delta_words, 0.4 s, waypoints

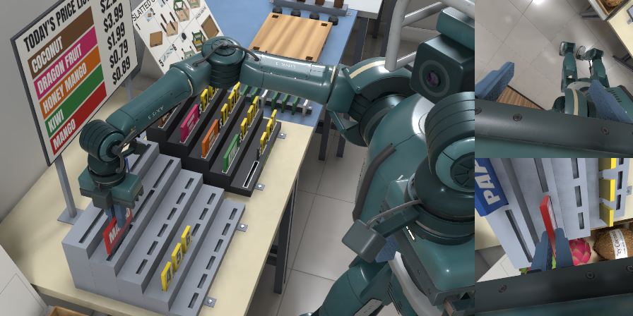R -230 839 746, 0 100 0, 95 0 -32, 7. L 182 483 326, 0 100 0, -21 0 98, 110. Base. Camera 1025, 1 67 74, 100 -1 0

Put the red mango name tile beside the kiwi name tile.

R right 107 up 3 away 117 tipaway 0 close 7 L right 0 B500500500
